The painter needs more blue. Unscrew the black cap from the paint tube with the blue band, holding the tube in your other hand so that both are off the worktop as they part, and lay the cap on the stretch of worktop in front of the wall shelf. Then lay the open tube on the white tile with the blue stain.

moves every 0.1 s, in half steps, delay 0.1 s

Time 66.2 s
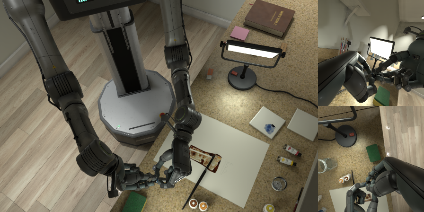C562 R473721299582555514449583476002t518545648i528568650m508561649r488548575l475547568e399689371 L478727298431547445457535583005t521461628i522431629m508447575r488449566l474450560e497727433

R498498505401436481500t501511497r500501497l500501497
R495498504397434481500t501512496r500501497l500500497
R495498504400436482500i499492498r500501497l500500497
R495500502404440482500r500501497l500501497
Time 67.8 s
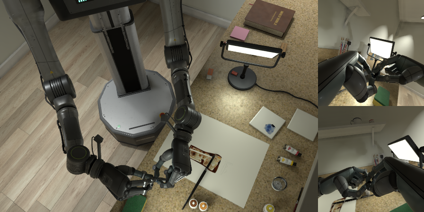C562 R472722299582555513544454423000t517547647i529568650m507560648r488551566l474550560e380715387 L478727298431547445457535583005t521461628i522431629m508447575r488449566l474450560e497727433

R498496501447466489500t503509497i497490496m500499500r500501500
R498496501447466489500
R498496501447466489500
R498496501456472491500
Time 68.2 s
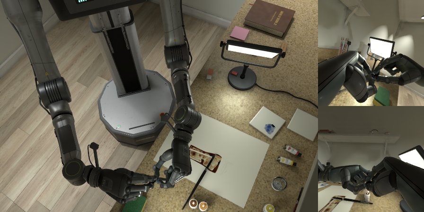C562 R472722299582555513553432450000t518547647i528568650m507559648r488551566l474550560e380707379 L478727298431547445457535583005t521461628i522431629m508447575r488449566l474450560e497727433

R496494502472482495500
hold
R498496505t501508498i499491497m501501501
Rt501506498i499493497m501502501
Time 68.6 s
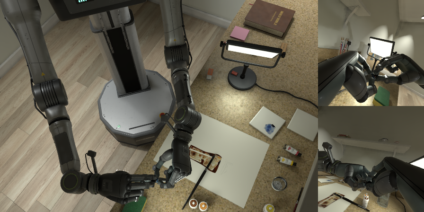C562 R472722298583555513556422470000t518546648i528568650m507559648r488551567l474550560e382699372 L478727298431547445457535583005t521462628i522431629m508447575r488449566l474450560e497727433

Ri498492497
hold
hold
hold
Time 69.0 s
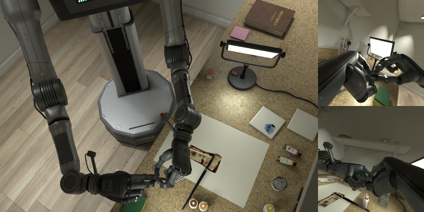C562 R472722298583555513556422471001t518546647i528569649m507560648r488551567l474550560e382698372 L478727298431547445457535583005t521462628i522431629m508447575r488449566l474450560e497727433

R499494507
hold
hold
hold
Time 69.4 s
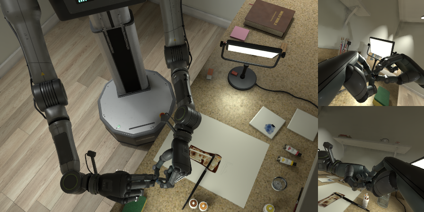C562 R472722299583555513556422471001t518546647i528569649m507560648r488551567l474550560e382699372 L478727298431547445457535583005t521462628i522431629m508447575r488449566l474450560e497727433

Rt501505498
Rt501503499i499496499
Rt500500501i500501500m500501500
R499496507502502499500t500499500
hold
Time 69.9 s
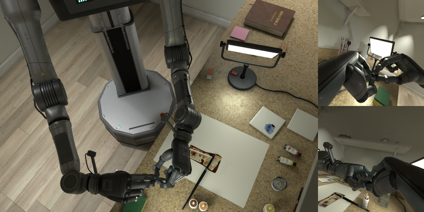C562 R472722299583555513556422471002t518545648i529570650m507560648r488551567l474550560e382699372 L478727298431547445457535583005t521462628i522431629m508447575r488449566l474450560e497727433

R499496507503502501500t500499499i500500499m500502500
R498496505507504501500t500498500i500501500m500503501
R500498504521514503500t500495500i499505500m500508501r500499501l500499501
R498498505536524506500t500494501i499506500m500514501r500497504l501498504
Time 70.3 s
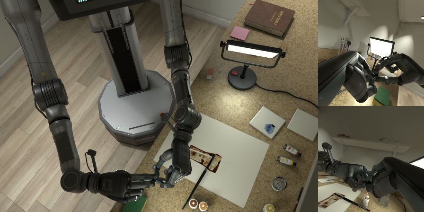C562 R472722299583555513556424468006t518543647i529572650m507562648r488551567l474550560e382700373 L478727298431547445457535583005t521462628i522431629m508447575r488449566l474450560e497727433

R499496507547532507500t500496501m500515501r500499503l501496505
R498494505552536509500i501500500m500509500r500498507l501498506
R497494503552536509500i501497500m501500500r500499506
R497494503552538509500i500497500m500496500r500499503l501499503
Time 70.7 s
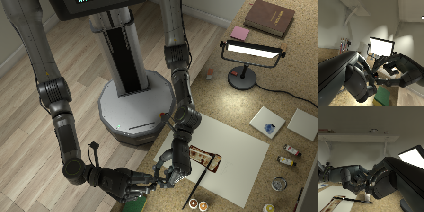C562 R472722299582555514553436445021t517538648i528576649m507577649r488549571l474546565e380709381 L478727298431547445457535583005t521462628i522431629m508447575r488449566l474450560e497727433

R499496503552538507500r500500502l501500502
R499494503553538506500r500500503l500500502
R499494503553538506500l500500502
R500494504554538508500r500500502l500500502
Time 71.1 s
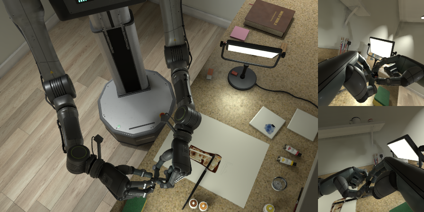C562 R472722299582555514539462416017t518538648i528573649m507573649r488548577l475546569e381715388 L478727298431547445457535583005t521462628i522431629m508447575r488449566l474450560e497727433

R499496503555538510500
R499494503555538510500
R498496501557540509500
R498496501562542511500
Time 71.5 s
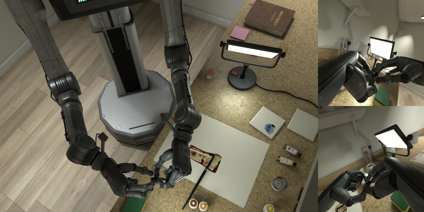C562 R472722300583555514522492403017t518538648i528573649m507573649r488548578l474546571e384717392 L478727298431547445457535583005t521462628i522431629m508447575r488449566l474450560e497727433

R501496502568546513500
R501496502574550513500
R501496502582554516500
R501496502589558517500
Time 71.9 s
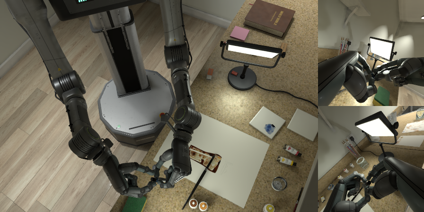C562 R472722300583554513496530405017t518538648i528573649m507573649r488548578l474546571e389715391 L478727298431547445457535583005t521462628i522431629m508447575r488449566l474450560e497727433

R500494500594562519500
R500496500599566519500
R498496501599566519500
R498496501597562520500
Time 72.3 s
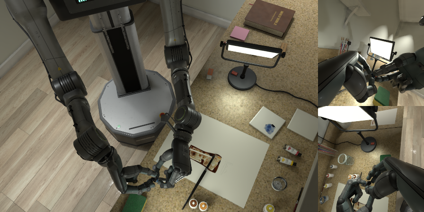C562 R473722299583554513464571439017t518538648i528573649m507573649r488548578l474546571e396704382 L478727298431547445457535583005t521462628i522431629m508447575r488449566l474450560e497727433

R496494502583552517500
R495492502556534512500
hold
hold
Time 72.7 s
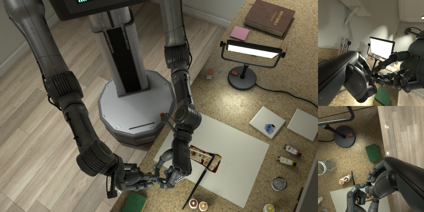C562 R473721299583555512447583485017t518538648i528573649m507573649r488548578l474546571e400688371 L478727298431547445457535583005t521462628i522431629m508447575r488449566l474450560e497727433

R498496505
hold
Rt500503500i500499500m500499500
Rt500506500i500495500m500496500
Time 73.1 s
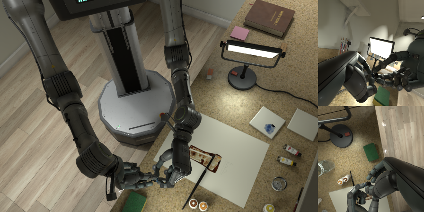C562 R473721299583555513446583488017t518538648i528573649m507573649r488548578l474546571e400686369 L478727298431547445457535583005t521462628i522431629m508447575r488449566l474450560e497727433

R499498503t500507500i500495500m500495500
Rt500506500i500494500m500495500 Li501506497
Rt500501499i500494500m500495500
R499498503497498499500i500499500m500495500
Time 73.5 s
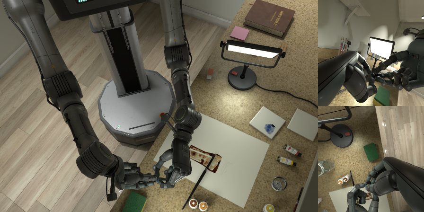C562 R473721299583555513446584488006t517544649i528568650m507567649r488548578l474546571e400686369 L478727298431547445457535583005t521462628i522431629m508447575r488449566l474450560e497727433

Rm500495500
R499498503496498500500t501504499i500496499m500500499
R499498503496498500500t501509498i499494499m500500499r500500499l500501499
R498498505483490497500t501511497i499494498m500499498r500500496l501501497
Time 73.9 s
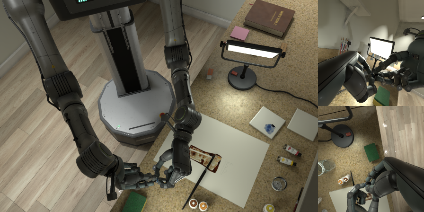C562 R473721299583555513447583486005t518543648i529566650m507565649r488548578l474546571e400686370 L478727298431547445457535583005t521461628i522431629m508447575r488449566l474450560e497727433

R498498505466478493500m500496498
R498498505442460489500t501510497i499494498r500500496l501501497
R498498505419446486500t501511497i498493498r500500497l501501497
R495498504405438484500t502512496m500496498r500500497
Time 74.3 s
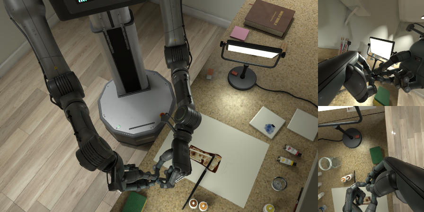C562 R473721299583555514453580462003t517544648i529566650m507564648r489548574l475548567e399692373 L478727298431547445457535583005t521461628i522431629m508447575r488449566l474450560e497727433

R495498504398434483500i498492497r500500497l500500497
R495498504398434483500t502512496r500501497
R495500504402438483500r499501497l500500497
R495500502409444484500r499501497l500501497
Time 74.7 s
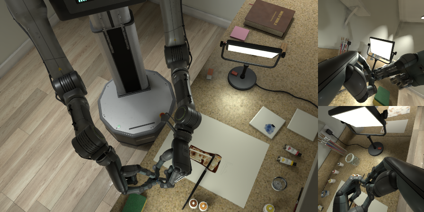C562 R473721299582555514479553418002t518545648i529565650m508564648r489548570l475548564e394708385 L478727298431547445457535583005t521461628i522431629m508447575r488449566l474450560e497727433

R495500502418450484500
R495498502425454486500r500501498l500501499
R496498502432458485500
R496500500437460487500
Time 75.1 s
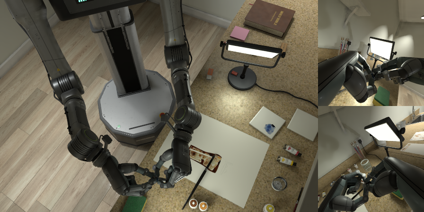C562 R473721300582556513513505401002t518545648i529566650m508564648r488550567l474549561e388716392 L478727298431547445457535583005t520461628i522431629m508447575r488449566l474450560e497727433

R496500500441462487500r500502499
R496500500444464488500
R496498502447464489500
R496498502447466489500
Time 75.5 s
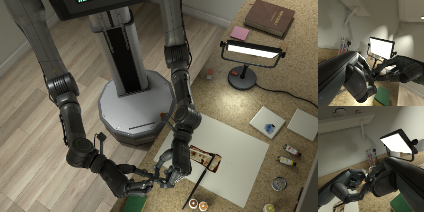C562 R472722299582556513534472410002t518545648i529566650m508564648r488551566l474549561e383717391 L478727298431547445457535583005t520462628i522431629m508447575r488449566l474450560e497727433

R498498501447466489500
R497498499447464489500 Lt502491496
R498498501445464490500
R498496501445464490500
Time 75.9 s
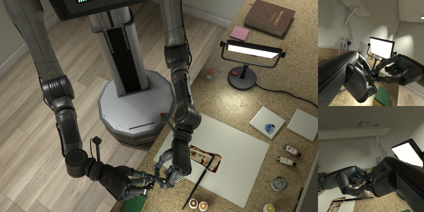C562 R472722299582555513548446431002t518546647i529566650m508564648r488551566l474549561e380714386 L478727298431547445457535583005t520461628i522431629m508447575r488449566l474450560e497727433

R496498502445464490500
R498496501445464490500
R496494502455470492500
hold
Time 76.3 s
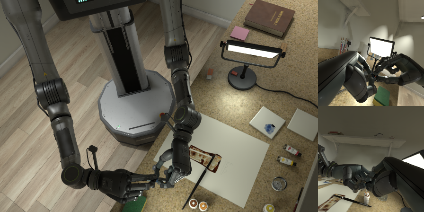C562 R472722299582555513555428457001t518546647i529566650m508564648r488551566l474549561e380705377 L478727298431547445457535583005t520461628i522431629m508447575r488449566l474450560e497727433

R493492503486492498500
R491490504
hold
R495494502
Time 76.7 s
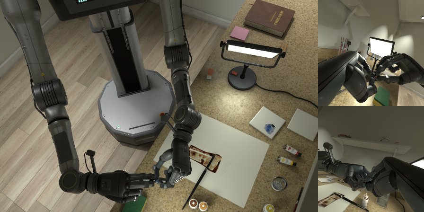C562 R471721299583555512556422471001t518546647i529566650m508564648r488551566l474549561e381700373 L478727298431547445457535583005t521461628i522431629m508447575r488449566l474450560e497727433

hold
hold
hold
hold
R486490504 L517508508500498500500
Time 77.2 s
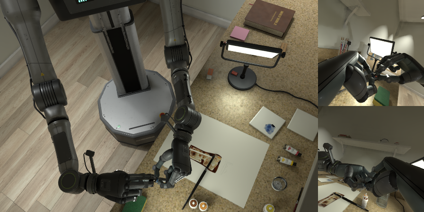C562 R471721298583555512556422471001t518546647i529566650m508564648r488551566l474549561e381700373 L478727298431547445457535583005t521461628i522431629m508447575r488449566l474450560e497727433

R477484502 L537518514503494501500
R472484502501500506500 L556522527505482502500
R477488504499500512500 L563518537508472503500
R490498507498500519500 L567512546510462502500
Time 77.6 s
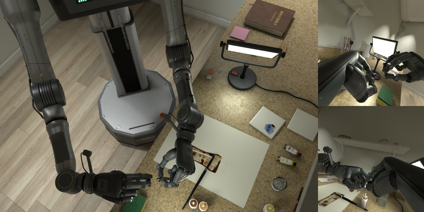C562 R469720298582555512556423471001t518546647i529566650m508564648r488551566l474549561e379701373 L481729299432547444456535583005t521461628i522431629m508447575r488449566l474450560e499728436

R500508509497500523500 L569510550512456501500
R509518511497500528500 L571510551514454502500
R514522511498500529500 L571510551514452502500
R516524510497502532500 L574510552514452502500
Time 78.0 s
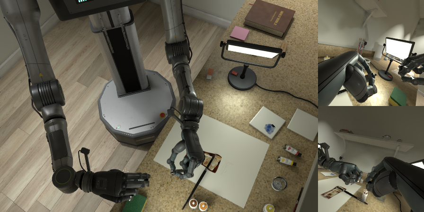C562 R467722299575565512565430471001t518546647i529566650m508564648r488551566l474549561e378702374 L494732306446551433437528573005t521461628i522431629m508447575r488449566l474450560e497732444

R514524511497502532500 L574508552514450502500
R514524511497502532500 L574508552514450502500
R515526513497500532500 L573508550514450502500
R517526512497500532500 L573508550514450502500
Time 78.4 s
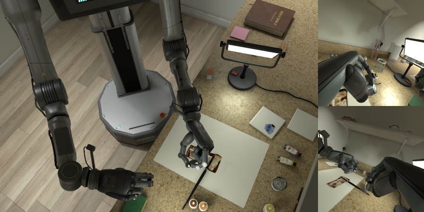C562 R469726300564576511575441472001t518546647i529566650m508564648r488551566l474549561e381703375 L505734313461555426422522558005t521461628i522431629m508447575r488449566l474450560e494735451

R516526510496500530500 L572510548514450502500
R518526510496500530500 L572510548514450502500
R518526511495500533500 L572510548515450500500
R517526512495500533500 L572510548515450500500
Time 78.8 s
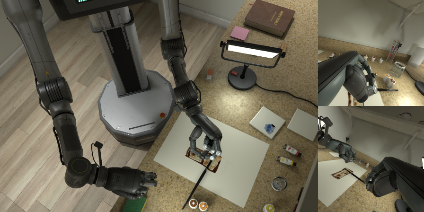C562 R472732301548587510585456472001t518546647i529566650m508564648r488551566l474549561e385701375 L520736321482561423408517534005t521461628i522431629m508447575r488449566l474450560e492736453

R517526512495502533500 L572508548516450501500
R517526512497502532500 L572508547514452502500
R516526510497502532500 L572508547514452502500
R516528510496500530500 L573510546516452501500
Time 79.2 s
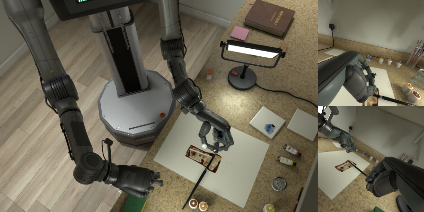C562 R474737303532594508592471473001t518546647i529566650m508564648r488551566l474549561e391700376 L533739329502567426401514510005t521461628i522431629m508447575r488449566l474450560e492736452

R516532510495500528500 L573508546516450501500
R514534511497500528500 L573508546516450501500
R514534511496500526500 L573508544516450501500
R510538508497500523500 L573510546516450501500
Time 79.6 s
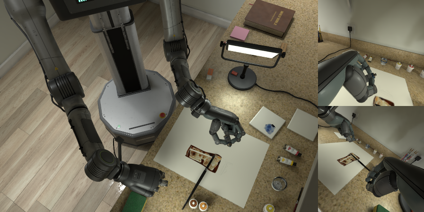C562 R476743304516598507595486473001t518546647i529566650m508564648r488551566l474549561e398696376 L546741336519573435402513485005t521461628i522431629m508447575r488449566l474450560e496734448

R510540508498500521500 L574508543516452501500
R508542507499500516500 L574510543517452503500
R503542507 L574508543517452503500
R500536504498500505500 L574510543516452501500
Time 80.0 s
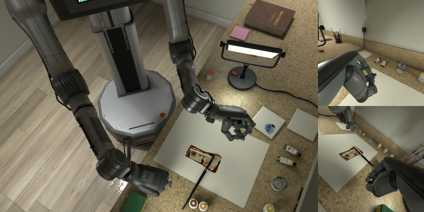C562 R478750305504600506596498473001t518546647i529566650m508564648r488551566l474549561e403692376 L559743343534578448409514461005t521461628i522431629m508447575r488449566l474450560e503731443

R498532505 L574510543514456502500
R497524503 L573516544512462501500
R497518503 L571524545510472502500
R497510503 L565528541507482501500
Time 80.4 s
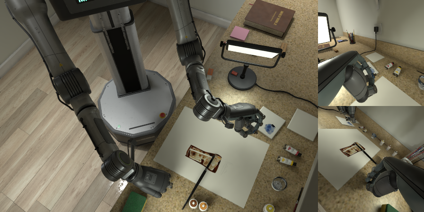C562 R478756305501600506596500473001t518546647i529566650m508564648r488551566l474549561e405691375 L572746351544582464421516441005t521461628i522431629m508447575r488449566l474450560e512726437

L556528536
L542524529
L532518523
L517510514
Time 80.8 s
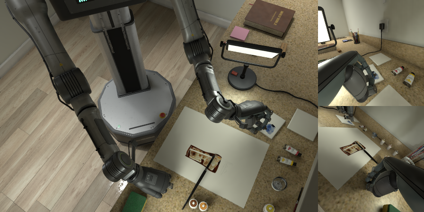C562 R478758305501600506596500473001t518546647i529566650m508564648r488551566l474549561e405690375 L582751357546583470425517436005t521461628i522431629m508447575r488449566l474450560e519725439

hold
hold
hold
L499496503
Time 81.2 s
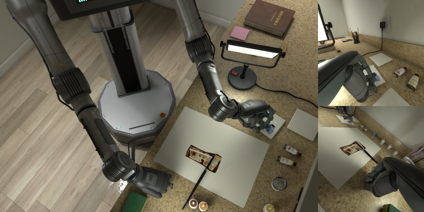C562 R478758305502600505596500473001t518546647i529566650m508564648r488551566l474549561e405690375 L584753358546584470425518436005t521461628i522431629m508447575r488449566l474450560e521725440

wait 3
R494496505
L498496501
hold
hold
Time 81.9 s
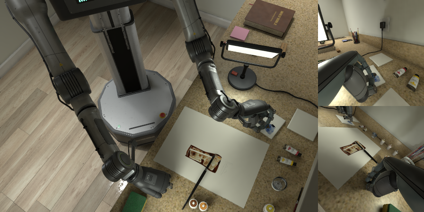C562 R478758305502600505596500473001t518546647i529566650m508564648r488551566l474549561e405690375 L584753358546584470425518436005t521461628i522431629m508447575r488449566l474450560e521725440

hold
Rt500506499i499496499m500498500
Rt500499500i500499500m500499500
Ri500501500m500501500
L496496502
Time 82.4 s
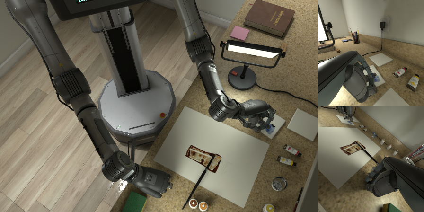C562 R478757305502600505596500473002t518545648i530566650m508564648r488551566l474549561e405691375 L584753358546584470425518436005t521461628i522431629m508447575r488449566l474450560e521725440

Rt500500499i500501500m500502500
Ri500501500
Rt500495500i500505500m500506500r500500501
Rt500492500i500512499m500511500r500499502l500498504
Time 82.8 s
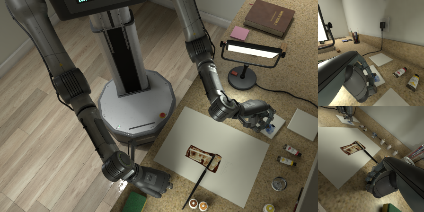C562 R478757305502600505596500473005t518544647i530568650m508566648r488551566l474549561e405691375 L584753358546584470425518436005t521461628i522431629m508447575r488449566l474450560e521725440

Rt500493501i498510499r500497507
Rt500497501i499504500m500504501r500498504l501498507
Ri499499500r500497505
Ri500498500r500498504l501500504
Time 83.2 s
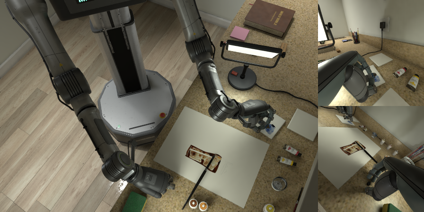C562 R478758305501600506596500473024t518536648i528578649m508576648r488549572l474547566e405691375 L584753358546584470425518436005t521461628i522431629m508447575r488449566l474450560e521725440

Ri500498500
Ri500499500r500500502l500500502
Rr500500502 L499500503
Rr500501502 L500506504
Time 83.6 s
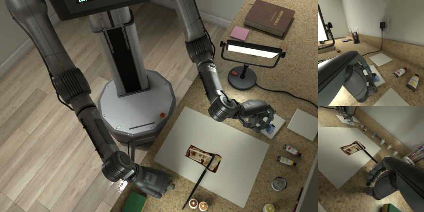C562 R478757305502600505596500473022t518536648i528576649m508576649r489547576l474547570e405691375 L584753358546584470425518436005t521461628i522431629m508447575r488449566l474450560e521725440

R495490504 L502512505
R495478504r500501501 L502514505
R496458506 L502514504
R494440511 L500514504
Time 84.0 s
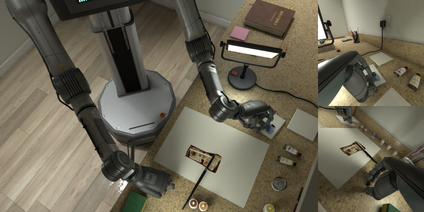C562 R478756305502600505596500473022t518536648i528576649m508576649r489548578l474547571e404691375 L585755358546584470426518436005t521461628i522431629m508447575r488449566l474450560e521725441

R492428521 L497514503
R490422531 L497514503
R489424538 L497510503
R486434542 L499508503
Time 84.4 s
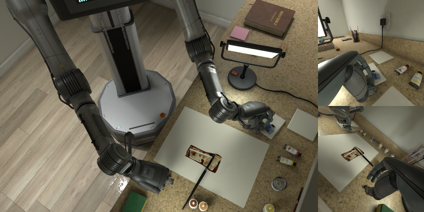C562 R477745308502600505596500473022t518536648i528576649m508576649r489548578l474547571e403696378 L585758359546584470426518436005t521461628i522431629m508447575r488449566l474450560e521726441

R487446539 L499508503
R489456534 L498506501
R492468526 L498504501
R494480516
